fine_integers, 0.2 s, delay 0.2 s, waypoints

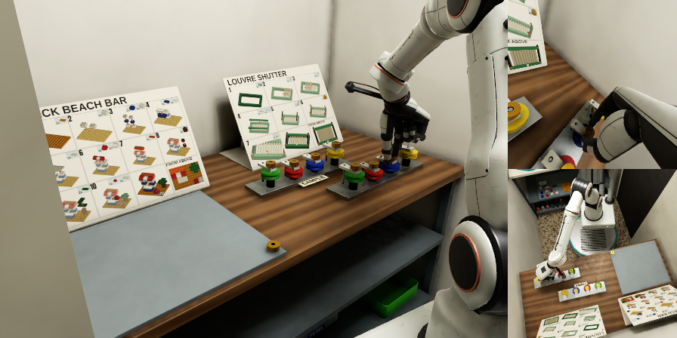R 614 -369 895, 0 0 -100, 37 -93 0, 13, tips 23 43 176, 22 91 178, 9 63 99, -14 59 88, -31 58 80. Base. Camera -155 471 1330, 81 -41 -41, -45 -89 -1
61405,-36910,89466,30818,5842,6,1316,2255,4268,17636,2233,9105,17758,929,6322,9863,-1411,5874,8834,-3054,5765,7976,0,0,0

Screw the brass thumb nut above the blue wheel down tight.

61408,-36921,89515,30794,5831,154,368,252,5000,17639,4084,8396,17767,923,6313,9820,-1419,5871,8784,-3005,5770,7993,-9,-14,0
